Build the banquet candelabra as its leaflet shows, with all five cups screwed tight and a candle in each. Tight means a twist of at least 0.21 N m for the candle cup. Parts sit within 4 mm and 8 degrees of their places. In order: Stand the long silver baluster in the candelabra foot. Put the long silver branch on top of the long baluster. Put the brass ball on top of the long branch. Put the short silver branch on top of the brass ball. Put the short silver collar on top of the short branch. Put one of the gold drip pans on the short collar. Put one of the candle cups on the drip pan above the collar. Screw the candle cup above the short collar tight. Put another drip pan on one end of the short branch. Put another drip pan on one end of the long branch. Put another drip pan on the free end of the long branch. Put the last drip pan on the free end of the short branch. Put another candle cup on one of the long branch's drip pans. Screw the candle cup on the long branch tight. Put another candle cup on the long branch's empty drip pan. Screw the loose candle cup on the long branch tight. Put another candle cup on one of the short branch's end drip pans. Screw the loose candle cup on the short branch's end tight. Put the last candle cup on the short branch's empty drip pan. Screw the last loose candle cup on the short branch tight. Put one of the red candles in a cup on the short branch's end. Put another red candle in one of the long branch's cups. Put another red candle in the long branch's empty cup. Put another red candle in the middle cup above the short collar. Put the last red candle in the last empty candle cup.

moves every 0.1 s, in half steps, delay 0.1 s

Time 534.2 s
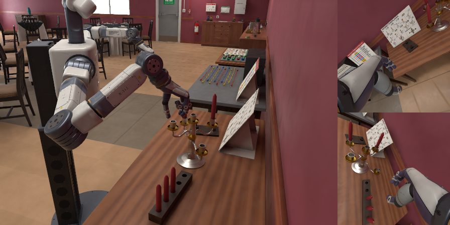C523 R508597464500600500590500544037t515521624i523573625m507573625r490540566l479539560e424593424 L468599675500600500403500524055t515488625i524418625m506418626r490460566l479461559e364553694

R502574501
R500588500
R500598500
R500604500e465548517
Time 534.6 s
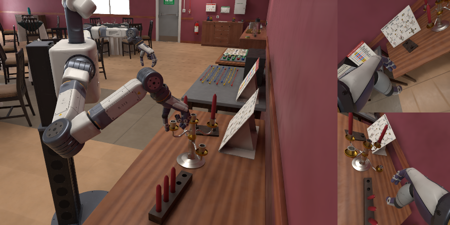C523 R508613464500600500590500544046t515516624i523577625m507578625r490540566l479539560e419604427 L468599675500600500403500524055t515488625i524418625m506418626r490460566l479461559e364553694

R502604501e467540517
R502598501e469538518
R500594500e472536517
R500580500
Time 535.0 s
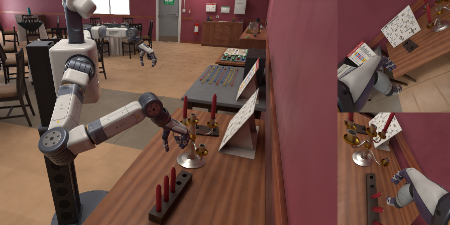C523 R508634464500600500590500544047t515516624i523577625m507578625r490540566l479539560e412612430 L468599675500600500403500524055t515488625i524418625m506418626r490460566l479461559e364553694

R500566500
R500548500
R498536499
R500518500
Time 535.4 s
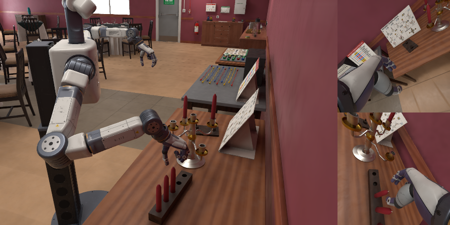C523 R508647464500600500590500544047t515516624i523577625m507578625r490540566l479539560e410616432 L468599675500600500403500524055t515488625i524418625m506418626r490460566l479461559e364553694

hold
hold
hold
R500512500
R500528500
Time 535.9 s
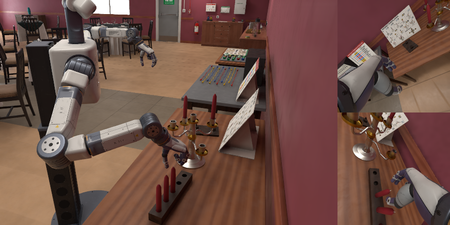C523 R508649464500600500590500544047t515516624i523577625m507578625r490540566l479539560e410616433 L468599675500600500403500524055t515488625i524418625m506418626r490460566l479461559e364553694

R500544500
R500552500
R500546500
R500532500
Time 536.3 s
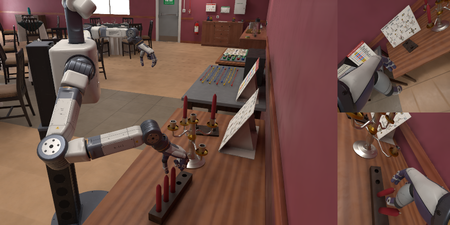C523 R508658464500600500590500544047t515516624i523577625m507578625r490540566l479539560e408619435 L468599675500600500403500524055t515488625i524418625m506418626r490460566l479461559e364553694

R500516500
R500506500
hold
Rt500507500i500495500m500495500
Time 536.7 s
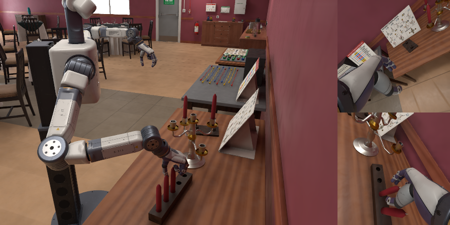C523 R508661464500600500590500544047t515516624i523577625m507578625r490540566l479539560e408620435 L468599675500600500403500524055t515488625i524418625m506418626r490460566l479461559e364553694

hold
Ri500495500m500495500
Rt500505500i500495500m500495500
Ri500495500m500495500
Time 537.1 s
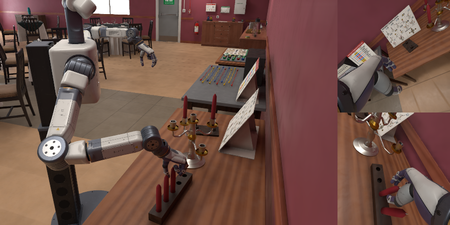C523 R508661464500600500590500544035t515523624i523572625m507572625r490540566l479539560e408620435 L468599675500600500403500524055t515488625i524418625m506418626r490460566l479461559e364553694

Rt500504500i500495500m500495500
Rt500504500i500495500m500495500
Rt500504500i500495500m500495500
Rt499505500i500495500m500495500
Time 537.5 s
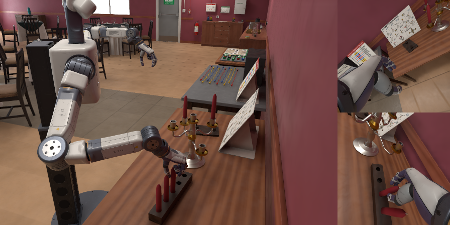C523 R508661464500600500590500544024t516527625i523566626m507566625r490540566l479539560e408620435 L468599675500600500403500524055t515488625i524418625m506418626r490460566l479461559e364553694

Rt499505500i500494500m500495500
Rt500505500i500494500m500495500
Rt500500499i500494500m500497500
Rt501505498i500498499m500498499
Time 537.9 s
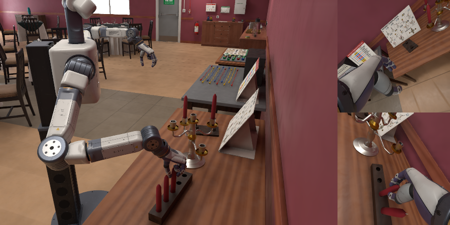C523 R508661464500600500590500544015t515530625i524560626m507561626r490540566l479539560e408620435 L468599675500600500403500524055t515488625i524418625m506418626r490460566l479461559e364553694

Rt501511497i499497498m499497498r500500498l500501498
Rt501513497r500500497l501500497
Rt501511497l501500497
R500500500i499495498m500496498r500500497l501500497
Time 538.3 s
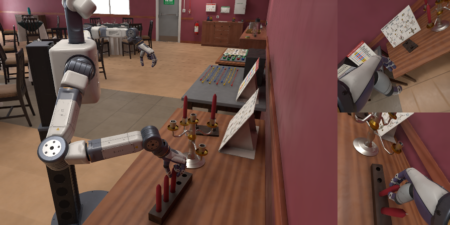C523 R508661464500600500590500544014t515532624i524560625m506561625r490540564l479539558e408620435 L468599675500600500403500524055t515488625i524418625m506418626r490460566l479461559e364553694

Rt501508498m500495498r500500497
Rl500500498
Rr500500497l500500498
R500494500
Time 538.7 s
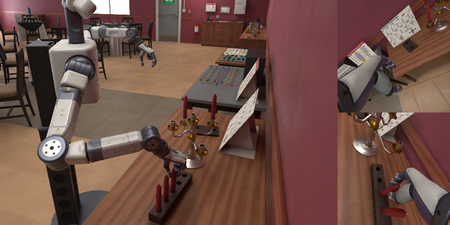C523 R508661464500600500590500544014t515532624i523560625m506561625r491540561l479539555e408620435 L468599675500600500403500524055t515488625i524418625m506418626r490460566l479461559e364553694

R500484500r500501497l500501498
R500474500
R500466500
R500462500r499501499l500501499
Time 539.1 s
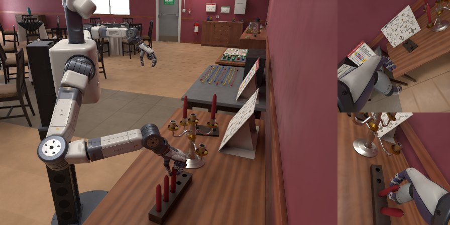C523 R508658464500600500590500544014t515532624i523560625m506561625r491541558l479540553e408618434 L468599675500600500403500524055t515488625i524418625m506418626r490460566l479461559e364553694

R500466500
R500476500
R500488500r500501499l500501499
hold
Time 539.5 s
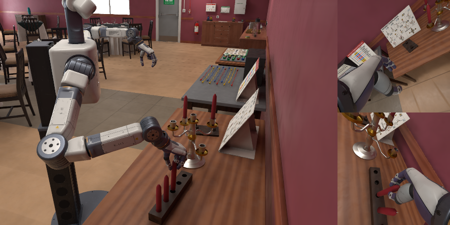C523 R508652464500600500590500544014t515532624i523560625m506561625r490541557l479541552e409617433 L468599675500600500403500524055t515488625i524418625m506418626r490460566l479461559e364553694

hold
hold
R502486501
R503468502
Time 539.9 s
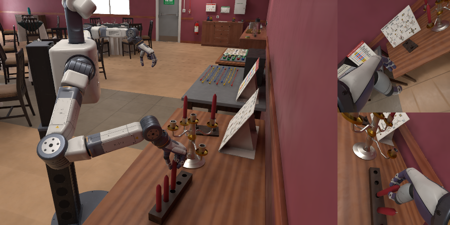C523 R508650464500600500590500544014t515532624i523560625m506561625r490542556l478542551e409616433 L468599675500600500403500524055t515488625i524418625m506418626r490460566l479461559e364553694

R509450508
R517438518
R529428529
R537420539t500509497r500501499
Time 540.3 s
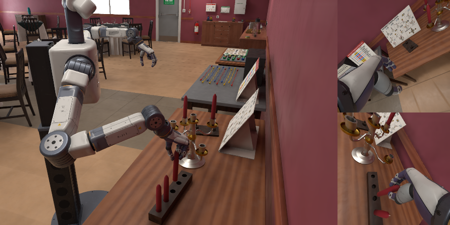C523 R512638468500600500590500544014t515532624i523560625m506561625r490542556l478542551e416611430 L468599675500600500403500524055t515488625i524418625m506418626r490460566l479461559e364553694

R546418547
R552422551
R547436548e568418485
R543446540t501511497m500495498
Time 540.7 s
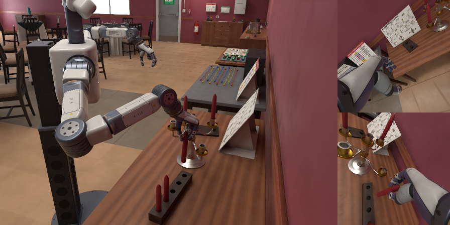C523 R521622478499600499590501544014t514532624i523560625m506561625r490543556l478542551e432595426 L468599675500600500403500524055t515488625i524418625m506418626r490460566l479461559e364553694

R543452540t501512497i499494499e567508525
R552450549t501513497m500494498e587548550
R560450559i499494498e598544562
R558456558501500498500e589524561
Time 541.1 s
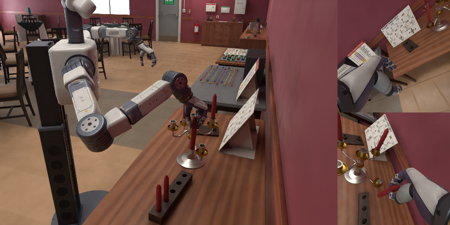C523 R532612487500600500590500544013t514533624i523560626m506561625r490543556l478542551e449600435 L468599675500600500403500524055t515488625i524418625m506418626r490460566l479461559e364553694

R548468551
R535486538
R524500525
R513514513
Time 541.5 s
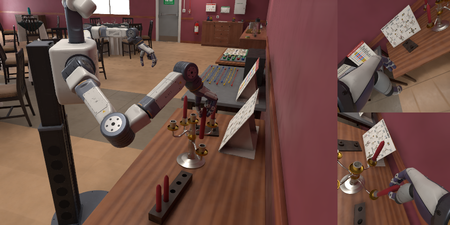C523 R540609496500600500590500544013t514533624i524560625m506561625r490543556l478542551e461602444 L468599675500600500403500524055t515488625i524418625m506418626r490460566l479461559e364552694

R507520504
R502516501
hold
hold
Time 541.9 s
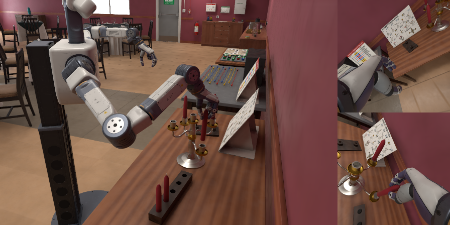C523 R541612497500600501590500544013t514533624i524560625m506561625r490543556l478542551e460603444 L468599675500600500403500524055t515488625i524418625m506418626r490460566l479461559e364552694

hold
R498500499
R499510497
R501522496
R501528496
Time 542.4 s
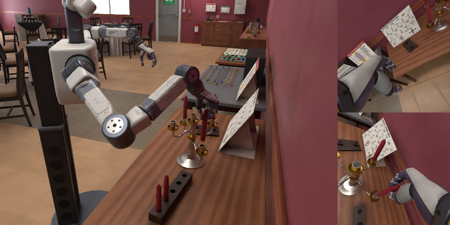C523 R540613497500600501590499544013t514533624i524560625m506561625r490543556l478542551e459604443 L468599675500600500403500524055t515488625i524418625m506418626r490460566l479461559e364552694

R499528497
R500522500
R500514500
R500510500
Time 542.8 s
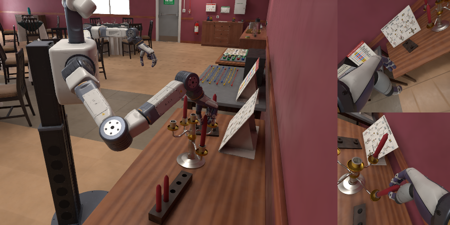C523 R540618496500600501590499544013t514533624i524560625m506561625r490543556l478542551e457605443 L468599675500600500403500524055t515488625i524418625m506418626r490460566l479461559e364552694

R500508500
R500506500
hold
hold
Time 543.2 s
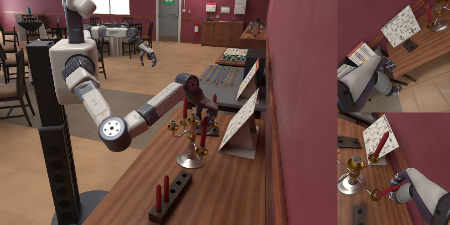C523 R541620496500600501590499544013t514533624i524560625m506561625r490543556l478542551e457606443 L468599675500600500403500524055t515488625i524418625m506418626r490460566l479461559e364552694

hold
R499510502
R500520500
R500520500
R500512500t501509498i499495499m500495498
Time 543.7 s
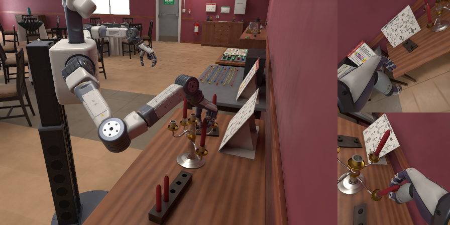C523 R541622496500600501590499544013t514533624i524560625m506561625r490543556l478542551e456607443 L468599675500600500403500524055t515488625i524418625m506418626r490460566l479461559e364552694

R500506500t500503499i500498499m500498499
Rt500499500i500501500m500501500
Rt500497500i500503500m500503500
Rt500496500i500505500m500505500
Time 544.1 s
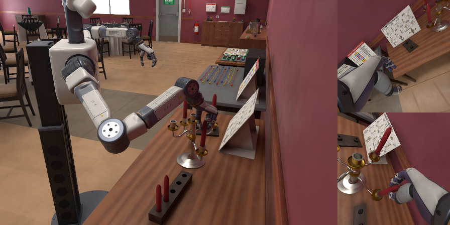C523 R541624496500600501590499544016t514531625i524561625m506562626r490543556l478542551e456607443 L468599675500600500403500524055t515488625i524418625m506418626r490460566l479461559e364552694

Rt501489500i500512500m500512500r500498504l500498504
Rt501491500i500510500m500509500r500499503l500499503
Rr500498507l501498506
Rt500499500r500499504l500500503
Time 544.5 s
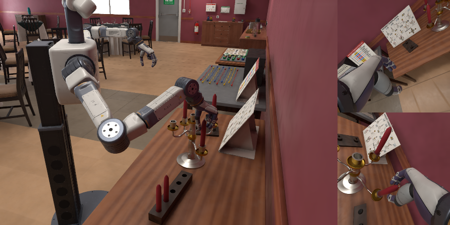C523 R541623496500600501590499544036t515521625i524572625m506573626r490541559l478540554e456607443 L468599675500600500403500524055t515488625i524418625m506418626r490460566l479461559e364552694

Rl500500503
Rr500500502l500500502
hold
Rr500500502
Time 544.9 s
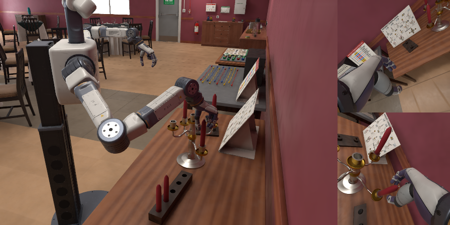C523 R541623496500600501590499544037t515521625i524573625m506573625r490540564l478540558e456607443 L468599675500600500403500524055t515488625i524418625m506418626r490460566l479461559e364552694

Rr500500502l500500501
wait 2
R500488500l501499501
R500472500
R500454500
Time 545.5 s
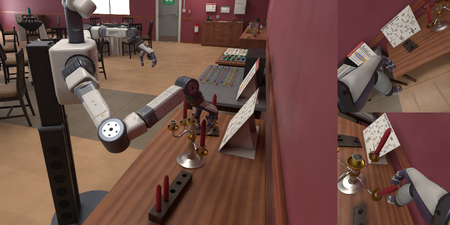C523 R541621496500600501590499544037t515521625i524573625m506573625r490540566l479539560e457606443 L468599675500600500403500524055t515488625i524418625m506418626r490460566l479461559e364552694

R500442500
R497436498
R494438494
R485450483
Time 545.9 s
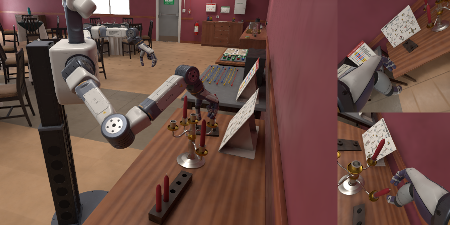C523 R540608495501600501590499544037t515521625i524573625m506573625r490540566l479539560e460602443 L468599675500600500403500524055t515488625i524418625m506418626r490460566l479461559e364552694

R474466471
R460488455
R453508445t500495500i500505500m500505500
R451522444
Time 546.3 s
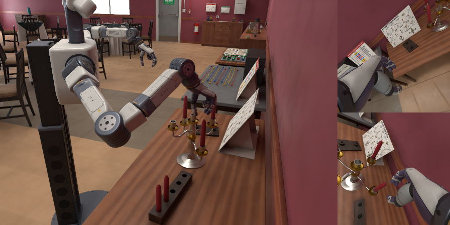C523 R533605487501600501590499544039t515520625i524574625m506574625r490540566l479539560e452598436 L468599675500600500403500524055t515488625i524418625m506418626r490460566l479461559e364552694

R454530446e417464445
R458534451e418456450
R459536456e431490471
R462536460e447542496
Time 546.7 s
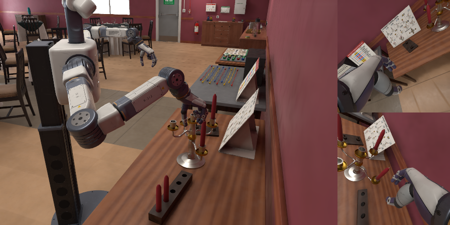C523 R524611477501600501590499544047t515516625i524578625m506578626r490540566l479539560e436592426 L468599675500600500403500524055t515488625i524418625m506418626r490460566l479461559e364552694

R462542456499500502500e453570510
R456554447
R449564440
R445570437
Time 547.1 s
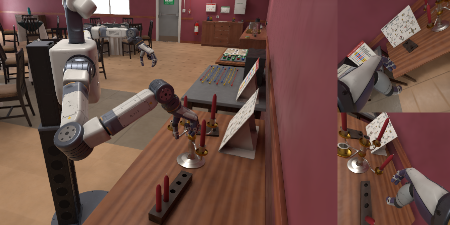C523 R514622466500600501590499544047t515516625i524578625m506578626r490540566l479539560e423608429 L468599675500600500403500524055t515488625i524418625m506418626r490460566l479461559e364553694

R447572439
R451574444
R458574451
R469568463
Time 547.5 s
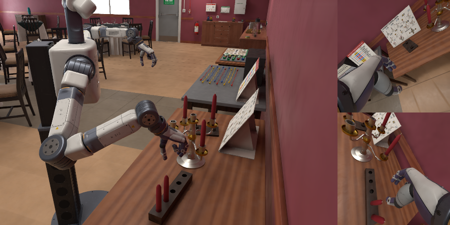C523 R504638454500600501590499544047t515516625i524578625m506578626r490540566l479539560e408620435 L468599675500600500403500524055t515488625i524418625m506418626r490460566l479461559e364553694

R478560476
R489546488
R498534496
R502518501
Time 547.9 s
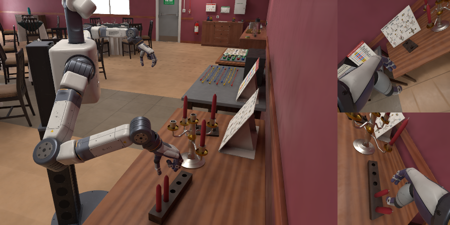C523 R501648450500600500590500544047t515516625i524578625m506578626r490540566l479539560e403624438 L468599675500600500403500524055t515488625i524418625m506418626r490460566l479461559e364553694

hold
R500500500
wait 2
R500514500
R499528502
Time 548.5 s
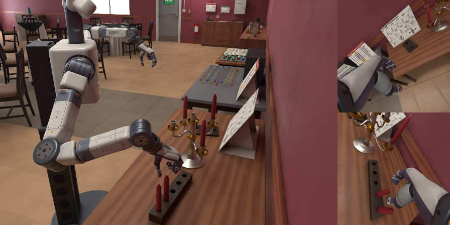C523 R501649450500600500590500544047t515516625i524578625m506578626r490540566l479539560e403624439 L468599675500600500403500524055t515488625i524418625m506418626r490460566l479461559e364553694

R499544502
R499552502
R500546500
R500534500
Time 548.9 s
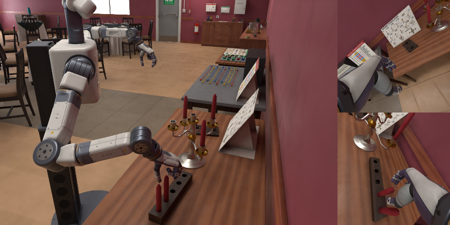C523 R501658451500600500590500544047t515516625i524578625m506578626r490540566l479539560e401627441 L468599675500600500403500524055t515488625i524418625m506418626r490460566l479461559e364553694

R500518500
hold
hold
Rt500507500i500495500m500495500
hold
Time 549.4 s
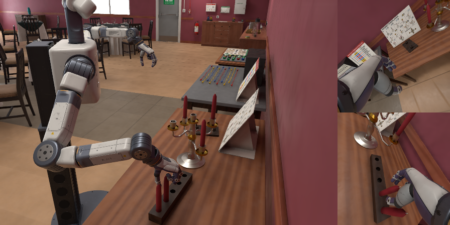C523 R501661451500600500590500544046t515516625i524578625m506578626r490540566l479539560e401628442 L468599675500600500403500524055t515488625i524418625m506418626r490460566l479461559e364553694

Rt500507500i500495500m500495500
Rt500506500i500495500m500495500
Rt500505500i500495500m500495500
Rt500505500i500495500m500494500
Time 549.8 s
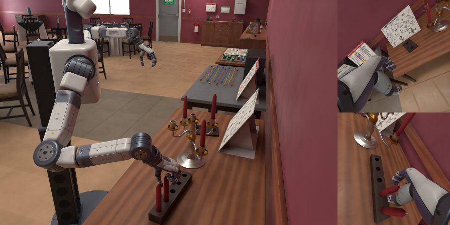C523 R501661451500600500590500544031t515525625i524571625m506571626r490540566l479539560e401628442 L468599675500600500403500524055t515488625i524418625m506418626r490460566l479461559e364553694

Rt500505500i500495500m500494500
Rt500505500i500495500m500494500
Rt500505500i500495500m500494500
Rt500505500i500495500m500494500
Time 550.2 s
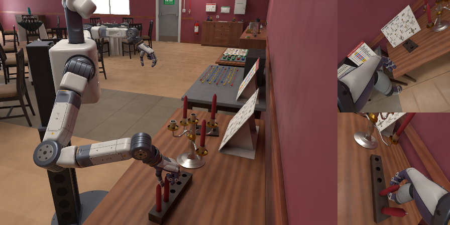C523 R501661451500600500590500544018t515531625i524564625m506563626r490540566l479539560e401628442 L468599675500600500403500524055t515488625i524418625m506418626r490460566l479461559e364553694

Rt500501500i500495500m500497500
Rt500503499i500499500m500498499
Rt500509497i499498499m500497498r500500499l500500499
Rt501515495i499496498m500495497r500500497l500500497
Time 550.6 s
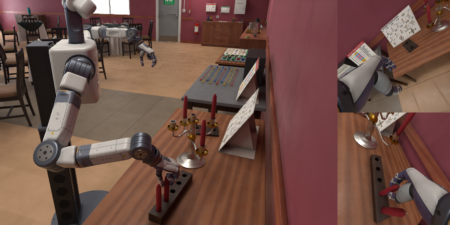C523 R501661451500600500590500544015t515531625i524562626m507561626r490540566l479539560e401627442 L468599675500600500403500524055t515488625i524418625m506418626r490460566l479461559e364553694

Rt501516495i499494498m499493497l501500497
Rt501514496r500500497
R500500500t501513496i499493498r500500497l501501497
hold
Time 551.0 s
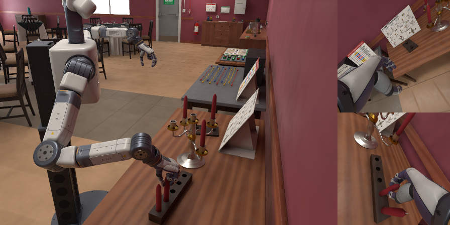C523 R501661451500600500590500544013t515534624i524562625m506561625r491540562l480539557e401628442 L468599675500600500403500524055t515488625i524418625m506418626r490460566l479461559e364553694

Rr500500497l500500498
Rr499500497l500500498
R500496500
R500486500
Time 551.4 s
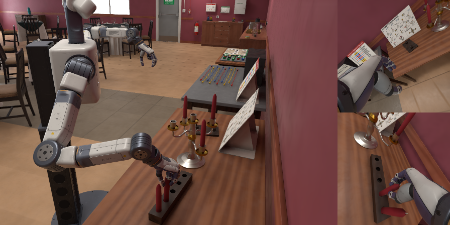C523 R501661451500600500590500544013t515534624i524562625m506560625r490540558l479540553e401627442 L468599675500600500403500524055t515488625i524418625m506418626r490460566l479461559e364553694

R500474500r500501498l500501498
R500464500
R500462500
R500466500r500502499l500501499
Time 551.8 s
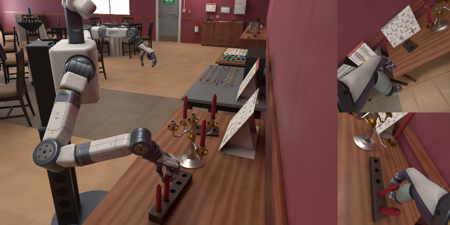C523 R501655451500600500590500544013t515534624i524562625m506560625r490541557l479541551e402626440 L468599675500600500403500524055t515488625i524418625m506418626r490460566l479461559e364553694

R500476500
hold
hold
hold
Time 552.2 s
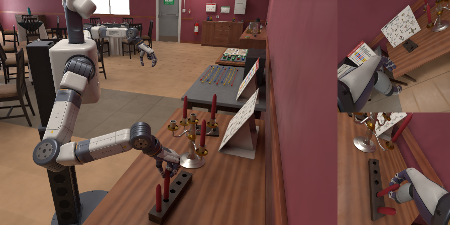C523 R501651451500600500590500544013t515534624i524562625m506560625r490542556l478541551e402625439 L468599675500600500403500524055t515488625i524418625m506418626r490460566l479461559e364553694

R501484503
R503466507
R506450516
R509440525
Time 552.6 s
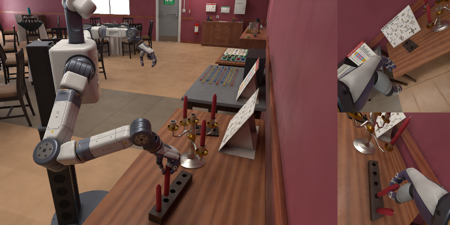C523 R502646452500600500590500544013t515534624i524562625m506560625r490542556l478541551e404623438 L468599675500600500403500524055t515488625i524418625m506418626r490460566l479461559e364553694

R517428540
R521424555
R525422567
R527424571
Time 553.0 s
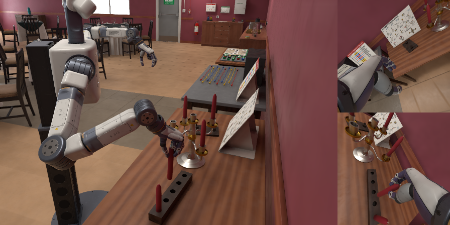C523 R506630463500600500590500544013t515534624i524562625m506560625r490542556l478541551e414617433 L468599675500600500403500524055t515488625i524418625m506418626r490460566l479461559e364553694

R530426575t500512496i498492497r499501500
R532430579
R532434581
R531438580e567390475
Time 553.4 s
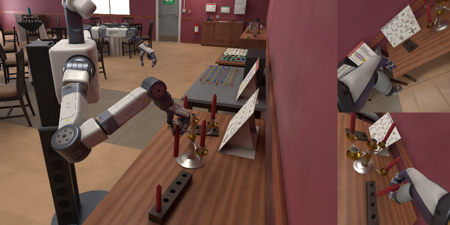C523 R512615479500600499590500544013t515533624i523562625m506560625r490543556l478541551e429602427 L468599675500600500403500524055t515488625i524418625m506418626r490460566l479461559e364553694

R525450567e553396482
R519462551e542430494
R517470543e546486511
R519470544
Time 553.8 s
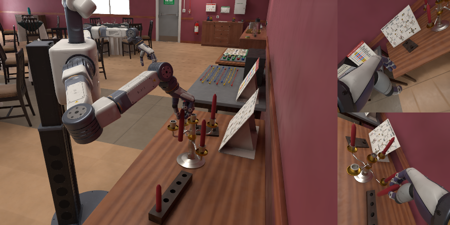C523 R516606491500600499590500544012t515533624i523562625m506560625r489543556l478541551e440587426 L468599675500600500403500524055t515488625i524418625m506418626r490460566l479461559e364553694

R525464560
R532454579
R536446591
R536448594
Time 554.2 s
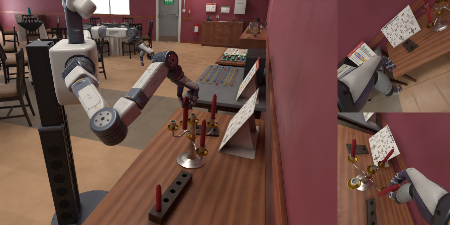C523 R522597506500600500590500544012t515533624i523562625m506560625r489543556l478541551e460595440 L468599675500600500403500524055t515488625i524418625m506418626r490460566l479461559e364553694

R535452593
R532458589
R531466580t501513496i499493498m501495498
R527476571
